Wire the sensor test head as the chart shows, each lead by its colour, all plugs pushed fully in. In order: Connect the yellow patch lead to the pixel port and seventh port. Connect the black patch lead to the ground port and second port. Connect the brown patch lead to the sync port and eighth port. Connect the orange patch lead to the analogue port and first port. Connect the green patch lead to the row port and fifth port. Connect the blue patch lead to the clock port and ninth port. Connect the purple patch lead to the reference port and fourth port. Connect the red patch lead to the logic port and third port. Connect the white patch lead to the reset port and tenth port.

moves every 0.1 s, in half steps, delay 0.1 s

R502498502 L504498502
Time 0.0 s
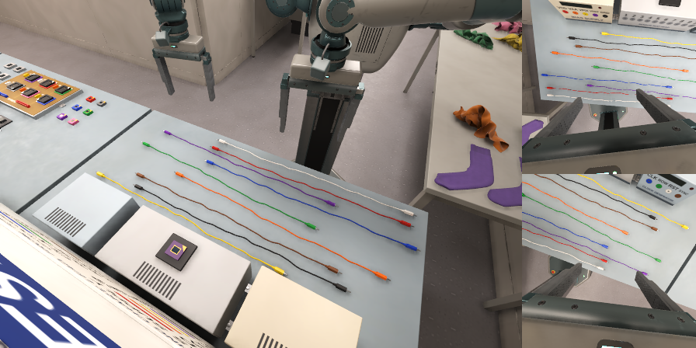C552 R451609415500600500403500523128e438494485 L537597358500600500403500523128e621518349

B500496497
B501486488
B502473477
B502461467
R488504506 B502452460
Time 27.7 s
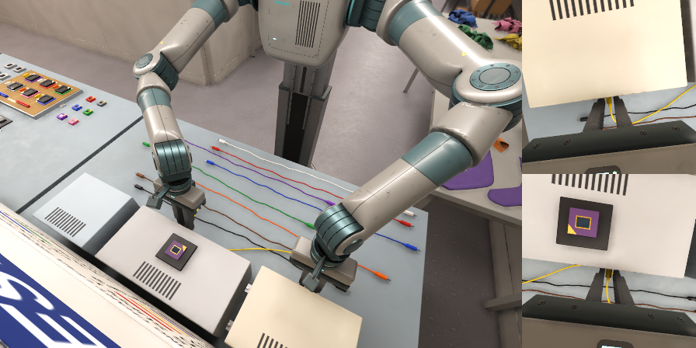C552 R452663328491598484411499546020e429591419 L536662284491598483411500545020e604557339

R476448546500530500500 L518452520500468500500
R446456568500548500500 L528456522500450500500
R416474580500564498500 L538470518500436500500e510472502
R404490584500570498500 L544486514500430500500
R400502580502574498500e452520556 L548500508500428500500
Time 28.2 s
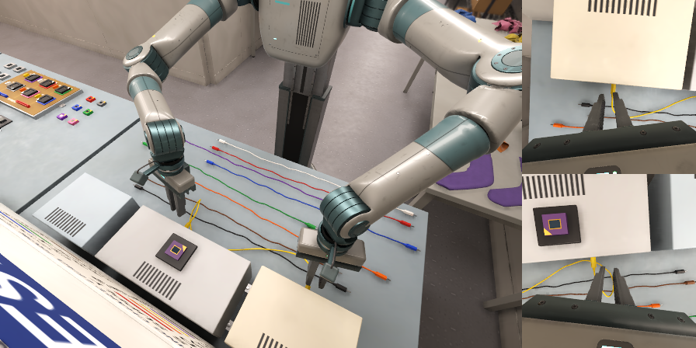C552 R444655338487598487427500569020e420589425 L541655287496598481402500519020e609551340

R402506576502574500500 L550510504502426500500
R404510574502574500500 L548514502502426500500
R404508572500574500500 L548518504502424500500
R404508574500574500500 L544522506500424500500
R404508576500574500500 L542524508500424500500
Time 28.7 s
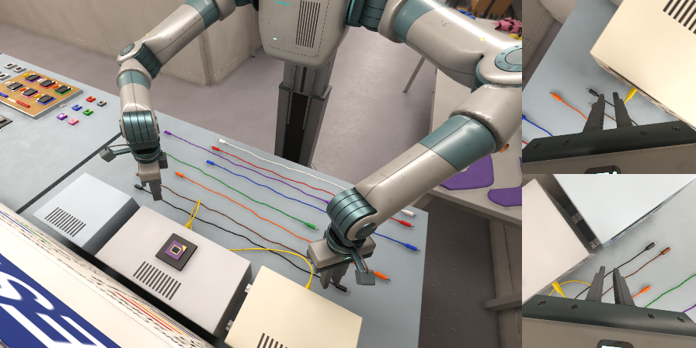C552 R424657353483599495471500596020e410592437 L551657288506598483406500467020e611550341

R404510576500574500500 L540528508500426500500
R402518576500574500500 L540530508500426500500
R404534576502574500500e480522550 L540534508500428500500e496542500
R408546574502568500500 L538536508500432500500
R424556564500556500500 L536536510500444500500
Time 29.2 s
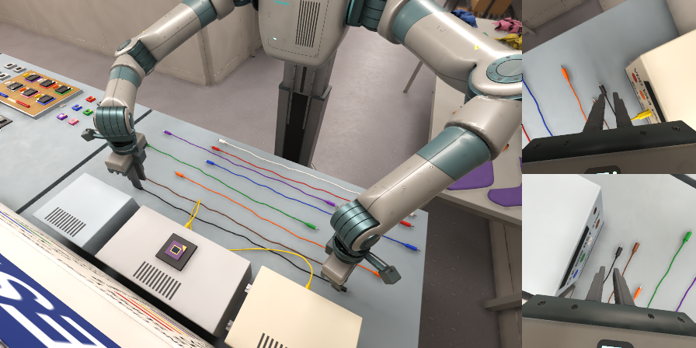C552 R404661368484599504523500597020e403595449 L559664289513598488435500424020e611554341

R444554550500542500500 L530532510500456500500
R468538532 L520522508500474500500
R484520516500512502500
hold
hold
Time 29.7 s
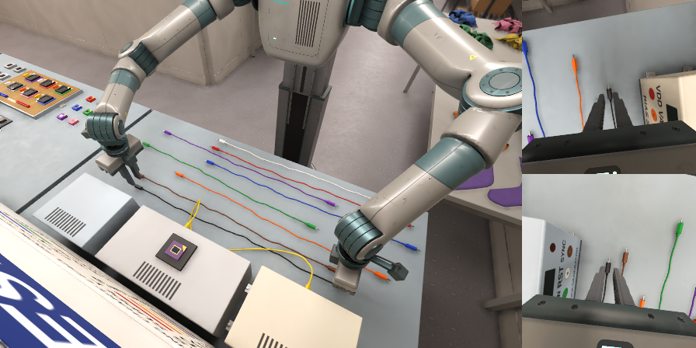C552 R394669376485599508545499589020e401599456 L563669290516598492455500411020e612560341

R502498502
hold
hold
hold
R500496504 L500496504
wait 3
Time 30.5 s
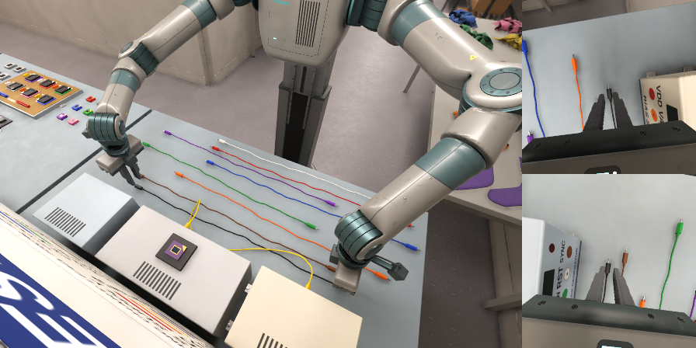C552 R394669376485598508545500589020e401599456 L563669290516598492455500411020e612559341

R500516502 L500516502
R500536500 L500534500
R500552500 L500550500
R500552500 L498552500
R500542500 L498542502
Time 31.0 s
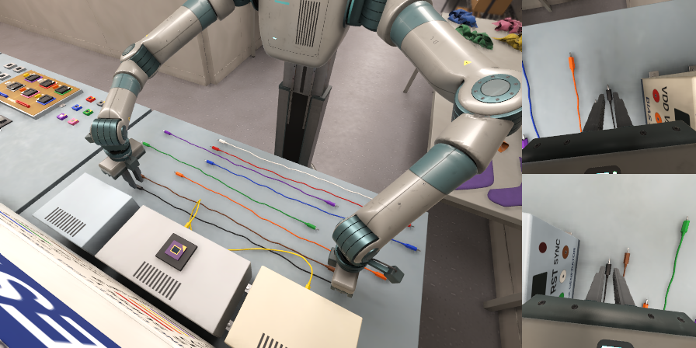C552 R394675376485598508545499589020e402601455 L563675290516598492455500411020e610562341

R502530502 L498530502
R500516502 L500516502
L502506502500498500500
R500502502
hold
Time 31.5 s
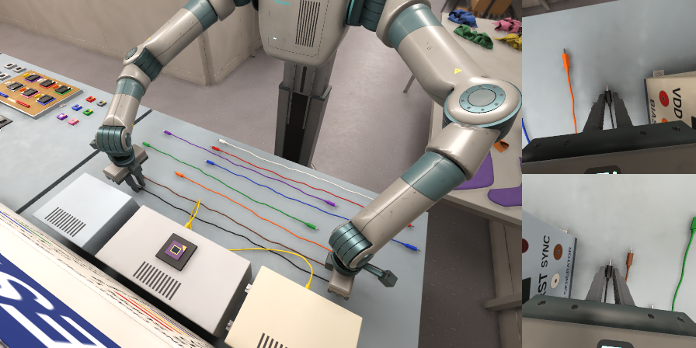C552 R394680375485598508545500589020e403603455 L563680290516598492455500411020e608567341

hold
L500498502
R502498502500500500481 L500498502500500500480
hold
hold
hold
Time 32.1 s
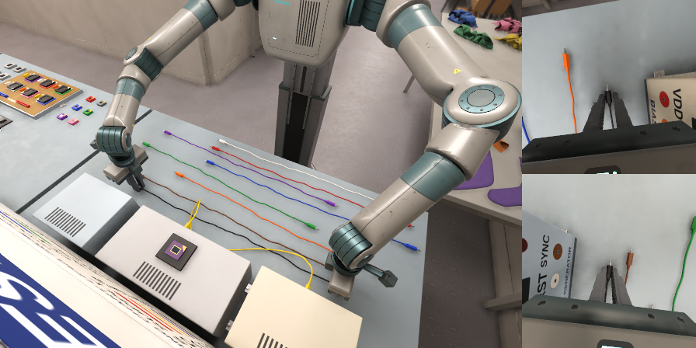C552 R394680375485598508545499589013e404603455 L563680290516598493455501410020e608567341

R500498502
hold
R504484500498498500500 L498490504498504500500
R510460498498494500500 L496472506498508500500
R528428490496484500500 L490452508498518502500
R552400480496472502500 L484436512496530502500
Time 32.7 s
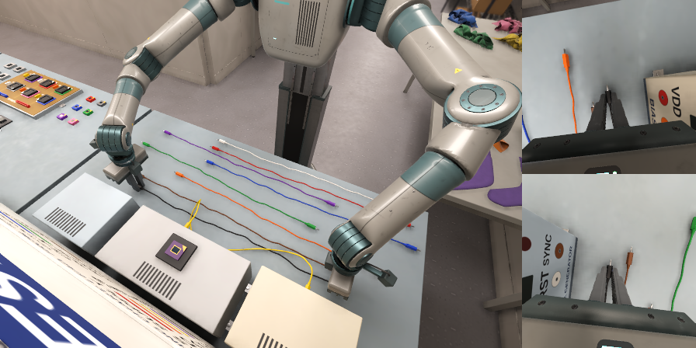C552 R395679375485599508544500590013e403602455 L563679290516598492454500411012e608566341

R580396466494460502500e498474478 L476428514496544504500
R608412450492452502500 L468430520494554504500
R630440438492446502500 L460436522496558506500e520456502
R642466428490442500500 L452444524496560506500
R648480424490438500500 L448454526496562506500
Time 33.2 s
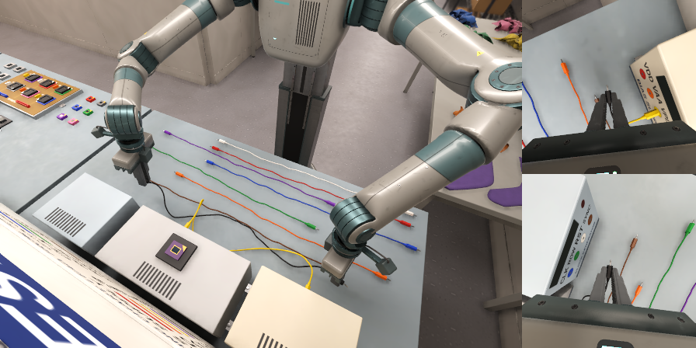C552 R411661367482598498519505598013e403598451 L558666293510598484430496429012e615557341

R648488422488436498500 L446462528496562506500
R650490422488434498500 L442470530496562508500
R650490422486432496500 L440478532496562508500
R650490422488432496500e560506436 L438484532498562510500
R650492424488432494500 L436486532498562510500
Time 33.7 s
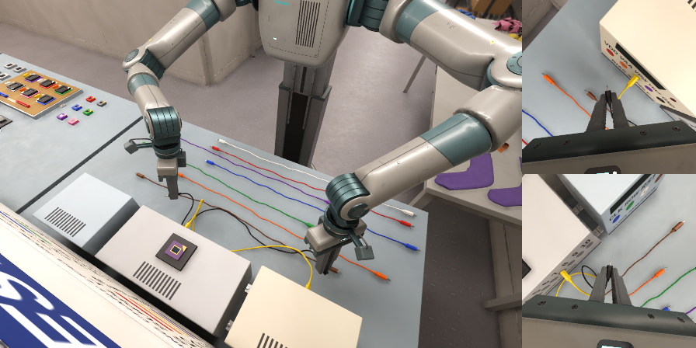C552 R441658351487598484474512596013e412598438 L546659298497598480407490465012e617552342

R650492424488434494500 L434488532500562510500
R650492422490436492500 L434488532500562508500
R650490422490438492500 L432492532500560508500e472504494
R650490422490440492500 L426494528500560508500
R638498420492444492500 L426504516502560508500
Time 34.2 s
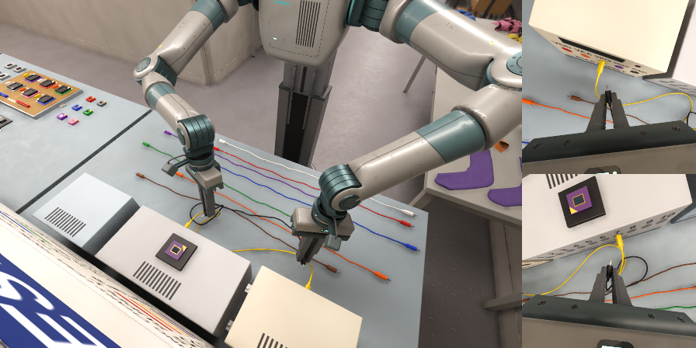C552 R471657335501597474435520573013e425597425 L533657304483597484402485508012e616553342

R618510410492448492500e606494432 L432516496502558508500
R580524410494458492500 L442526478502546508500
R534534420496472494500 L458530466500530506500
R502532444 L472526470500516504500
R490520470
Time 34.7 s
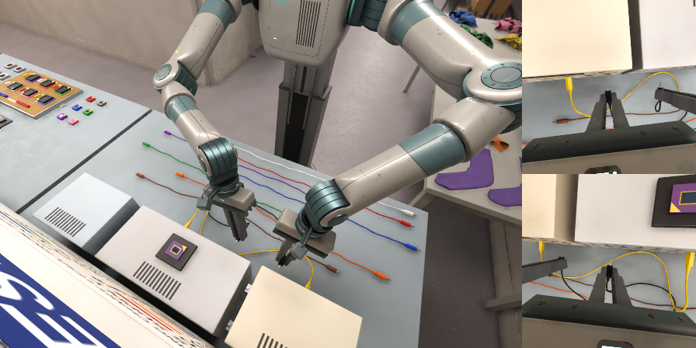C552 R493660317515595473415526547013e445596412 L521661302474596493411479541012e608558340

R492508490498498500500
hold
R498498504498500500500
hold
R498498502
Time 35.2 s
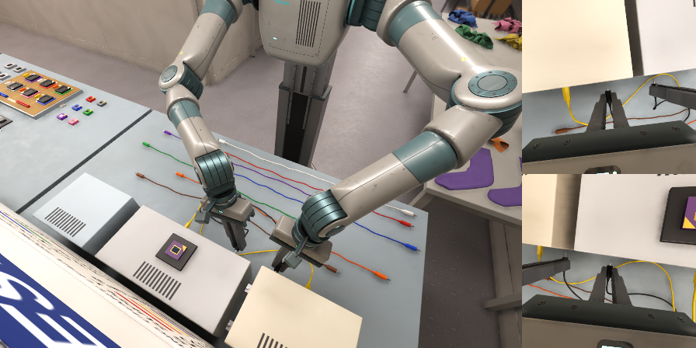C552 R492663313516595473414527544013e448595410 L519663300473596494413478544012e605561340

L498498502
R496498498 L496498498498500498500
R494496494 L494498492496500500500
R490496488 L492498488
R490496484 L492498484498500500500
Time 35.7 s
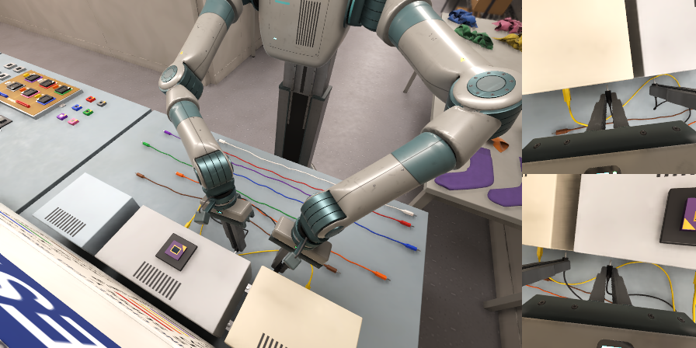C552 R492663312516595473415527544013e448595410 L518663299473596493413479544012e605561340

R488498480 L488498480
R486498478 L486496476
R482498472 L484498470
R480498468 L482498468
L484498470
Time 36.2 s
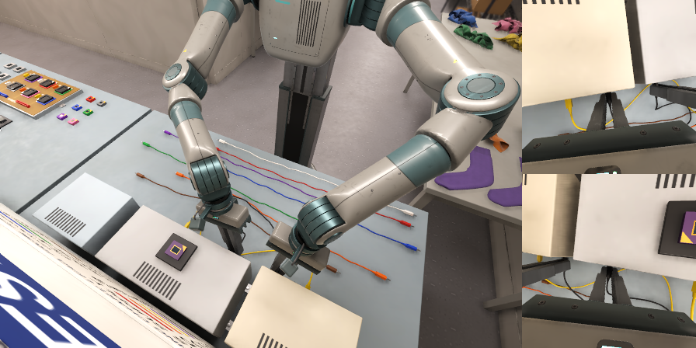C552 R490663309517595474414527544013e452593408 L517663296474596494413479545012e601563340

R484498474
hold
hold
hold
R494498494 L494498492
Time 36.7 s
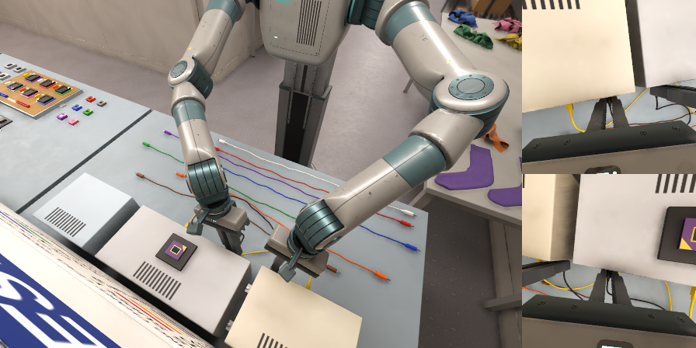C552 R490663308517595475414527544013e456591406 L516663294475597495413480545012e598564340

R498498502494502502510 L498498500494498504510
R498498504494502502507 L500498502494498502507
R502500508
L502496512498500500500
R500494510 L504492510
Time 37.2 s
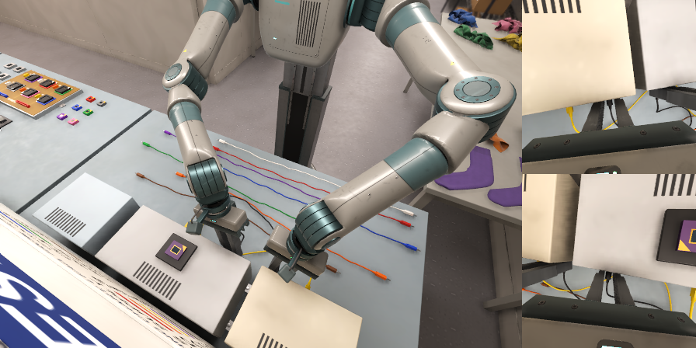C552 R489663307516595473415527544020e452592407 L516663293474596493413480544022e600563339

R500472520498502500500 L508478512500498500500
R490452534500508502500 L514466514500494500500
R460446558502518502500 L524456516498482498500
R426454582504532504500e406506550 L532454518498468496500e524454500
R396474600504542506500e394516566 L544464518498454494500
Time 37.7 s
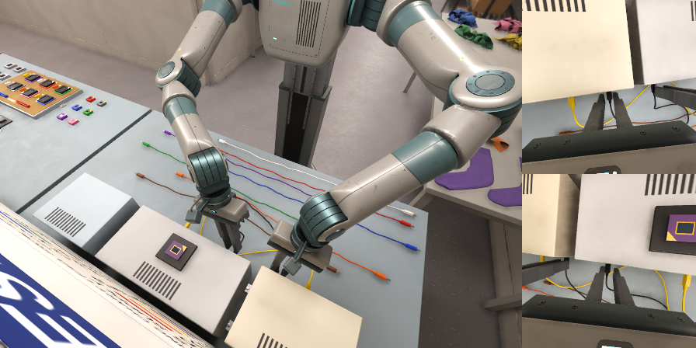C552 R488658312514595472416527548020e445592410 L518659295474596491411480541019e604559340

R378490608506550506500e396520574 L552476516498446492500
R368500608508556506500e404518576 L558490514500442492500
R366504608510560506500e412516578 L562500510500440492500
R364508610510564506500 L562506510500440492500
R364506610512566506500 L558506510500440492500
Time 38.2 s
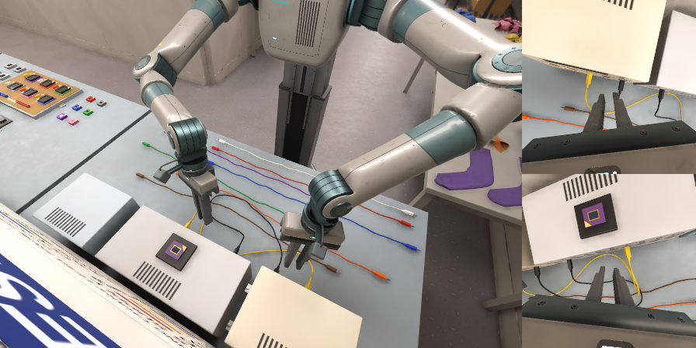C552 R464655332501596473436521574020e424595425 L528655298483597483401485507019e610551341

R364508610512566506500 L556506510502440492500
R364506610512566506500 L556508510502440490500
R364506608512566504500 L556510508504442490500
R364506608512566502500e448504572 L554512510504442492500
R366506608514566502500e452502572 L554514510504440492500
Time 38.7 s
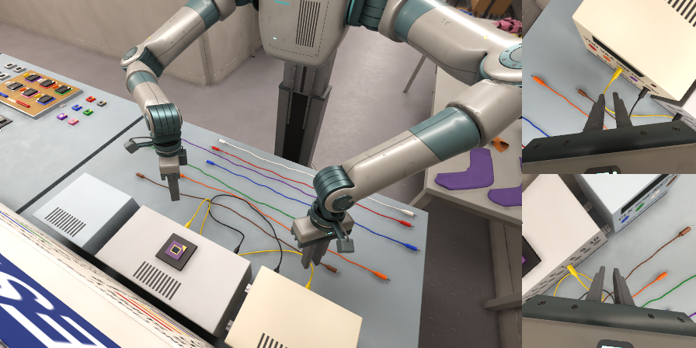C552 R437656353487598483476513596020e409596441 L540657300497598480406491466019e612550341

R368506610514564500500e456504574 L556518510504440492500
R368506608512562500500 L554524512504440494500
R368512608512560498500 L554530512506442494500
R376528602510554498500 L552536512506444494500
R386544594510548498500 L546536512506450496500e490524496
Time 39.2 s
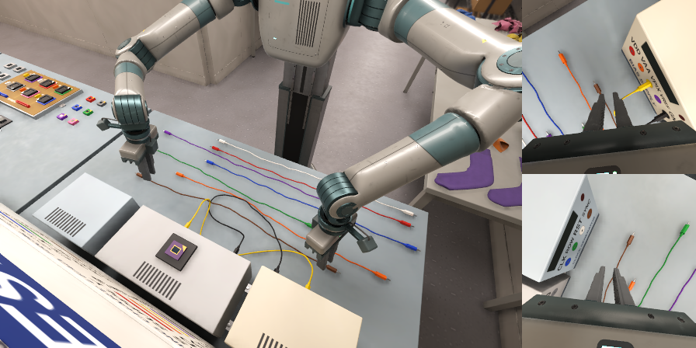C552 R410658374483599499520505598020e399596458 L551662301510598485428496431019e613552341

R410556578508538500500 L540536510504460496500
R436556556504528500500 L532532510502470498500
R464540534502516500500 L520522506
hold
hold
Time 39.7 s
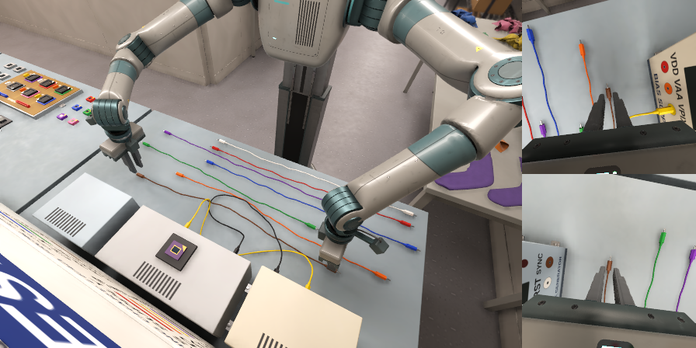C552 R392668389485599508545500589020e395598469 L559669303515598491449500414019e613555341

hold
hold
R502518502 L502516502500498500500
R502536500 L500534502
R502550500 L500550502
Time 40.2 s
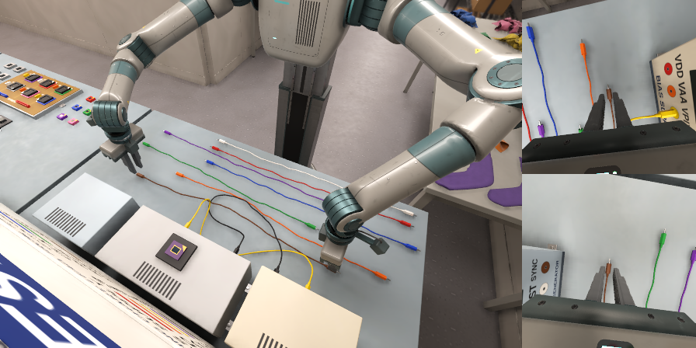C552 R391671389485599508545500589020e395598469 L559670303515598491451500413019e613556341

R500550498 L500552500500498500500
R500542500 L500544500
R502532502 L500530500500498500500
R502518502 L500516502
hold
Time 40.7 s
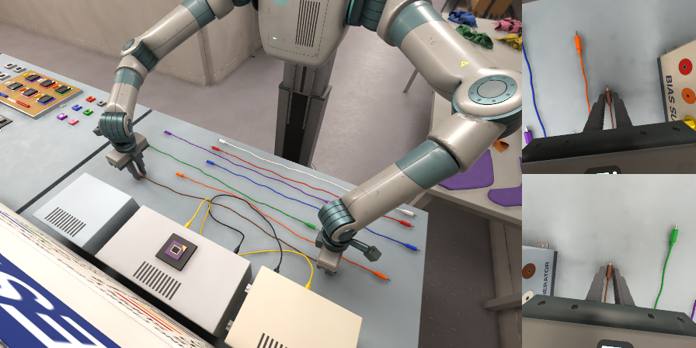C552 R391680389485599508545500589020e397602469 L559680303516598492452501412019e610562341

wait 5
L502500502
hold
hold
R502498502500500500481 L502500502500500500481
hold
hold
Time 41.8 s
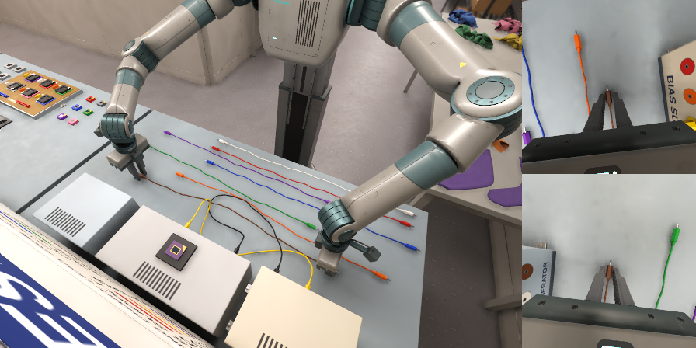C552 R391680389485599508545500589018e397603468 L559680303516598492452500412013e610563341

hold
R500490500500498500500 L498486504500502500500
R500476500500494500500 L492462506500506500500e512496502
R500462498500484500500 L472428512500516500500
R500456500500468500500 L450400522498528500500
R500454500500456500500 L418396534498540502500
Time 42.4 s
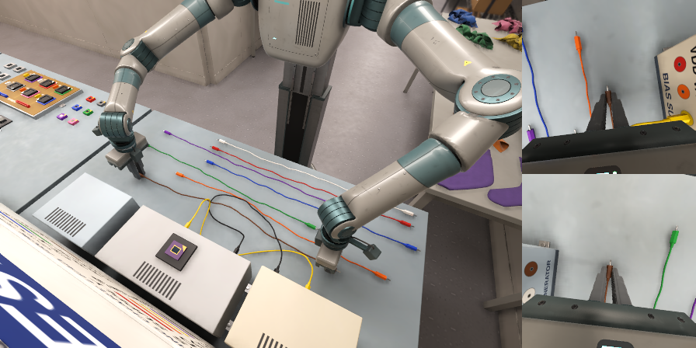C552 R391678388485599507543500590013e396601469 L557676303515598491449500414012e611562341

R496452500500446500500 L388412548498548502500
R496452496500442500500 L364440556498554502500
R496456494500440500500 L350464562498558502500
R496458494500438500500 L346482564498560502500e392496494
R498458492500438500500e488478510 L344488566498564504500e386498498
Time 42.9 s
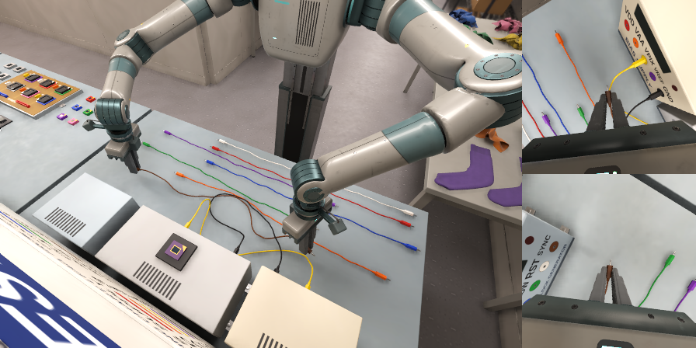C552 R391669388483599502508500600013e393595472 L535660312510598485424498435012e602554340

R496458490500438500500 L344490566498566506500e384502502
R496460488500440500500 L344492566498566506500e388506508
R494462484500440500500 L344490564498566506500e386510512
R492468480500438500500 L344492566500566506500e384512518
R488474474500438500500 L344492566500564506500
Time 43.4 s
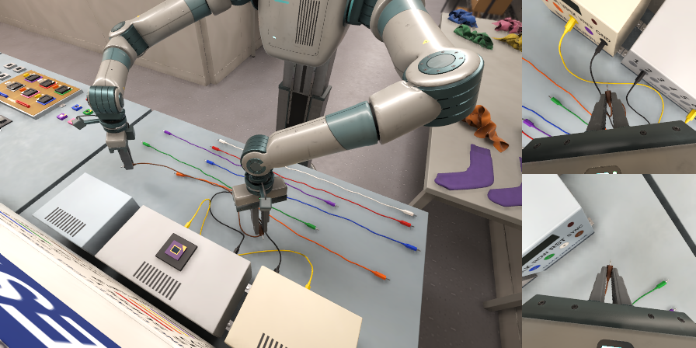C552 R390661385484599494465500594013e390590474 L503658325500598482403496475012e579553340

R484480470500438500500 L344492566500562506500
R484490466500438500500 L344492566500560506500
R484498462500438500500 L344492564500560506500
R484506462498440500500 L346498552500556506500
R484512462498444500500 L352510532500550504500
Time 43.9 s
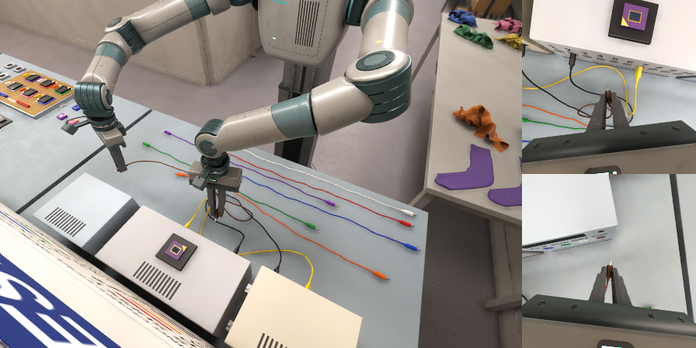C552 R386658379488599488429500570013e389587472 L471657337490598484402493519012e556556346

R484518464498454500500 L378524504500540504500
R484522464500470502500 L412534478500528504500
R488520470500484502500 L452532466
R494512482 L480522474
L496508486498502502500
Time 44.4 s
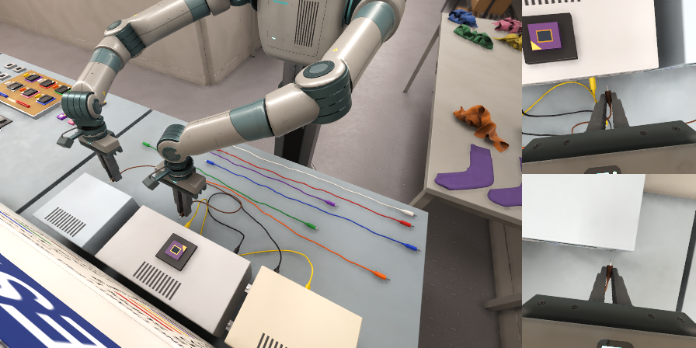C552 R382662372493599485411500547013e391587467 L447662339484598489411491544012e538566355

hold
hold
hold
hold
hold
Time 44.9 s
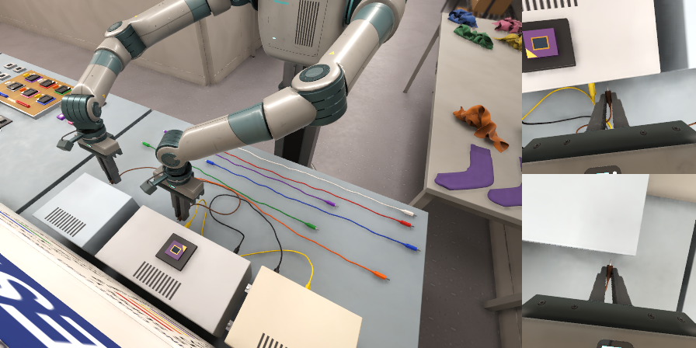C552 R382663371492599485411500546013e391588466 L446663337484598488411491545012e537567356

R504496498 L506498498
R506496498 L508496498
hold
hold
hold
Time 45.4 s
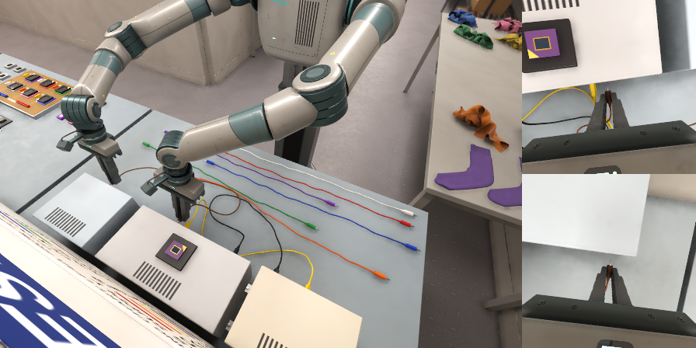C552 R382663370492599485411500546013e392588466 L447663336484598488411491545012e538567356

hold
R500496496 L500498500
R498496492 L498498500
R496496488 L496498496
R498498488 L498498494
R496498486 L496496490
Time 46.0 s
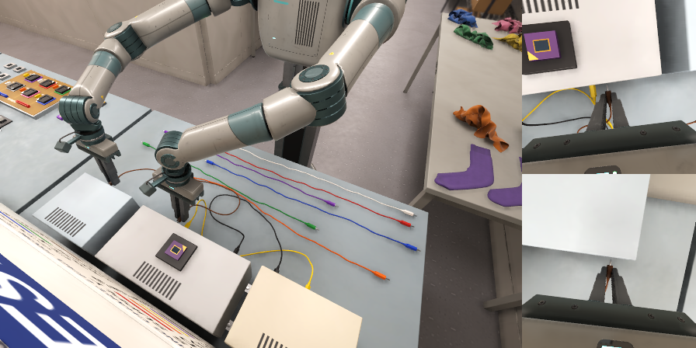C552 R381663369492599485411500546013e392588464 L446663336484598488411491545012e537568356

R494498484 L496496484
R492496480 L492496480
R490496476 L490498476
R488496472 L488498470
R486496468 L486498466498500502500
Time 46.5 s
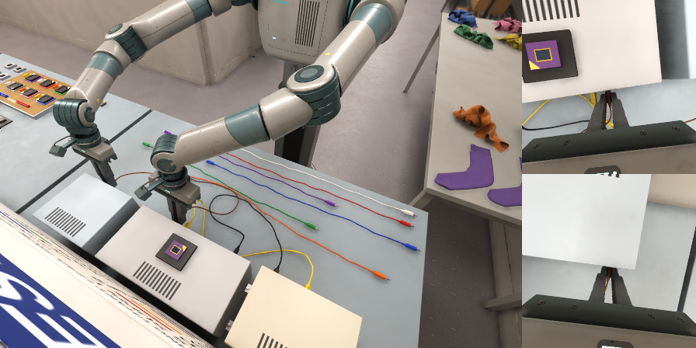C552 R380663365493599486411500546013e394587460 L444663333484598489411491545012e535569358

R488496472 L488500468
R490496478496500502500 L488500470
hold
hold
hold
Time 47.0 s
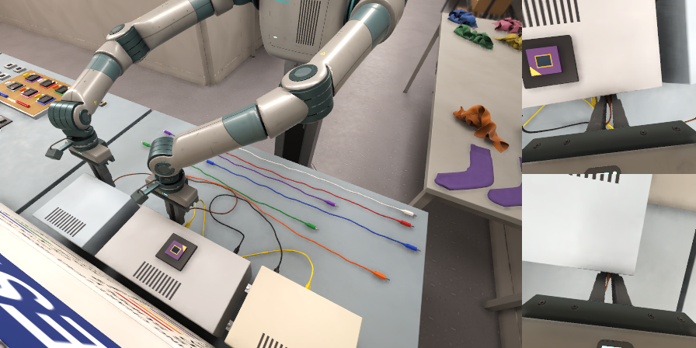C552 R379663364493599487411500545013e396587456 L444663332485598490411491545012e531571361

R498496492 L498500490
R502496500494500502510 L502500500496500504510
R502496502496500502507 L504500502496500504507
R506500508
R504500508498500502500
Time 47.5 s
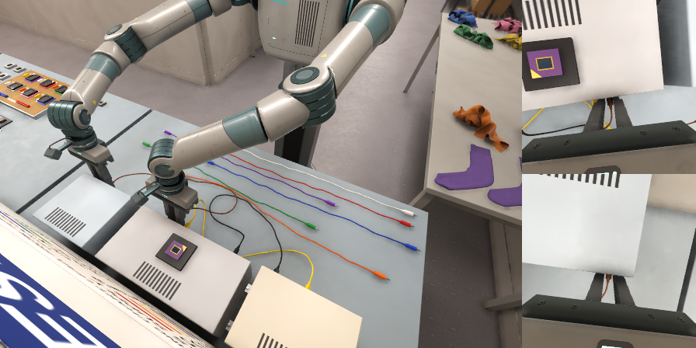C552 R379663363493599486411500545019e395587457 L443664330484598489411490545019e533571359

R506498506 L508488508
R506484508 L514470512498498500500
R508472512498502500500 L526450514500494500500
R514458518500510500500 L564444508500484500500
R522452524500518500500 L604452496500474498500e584442448
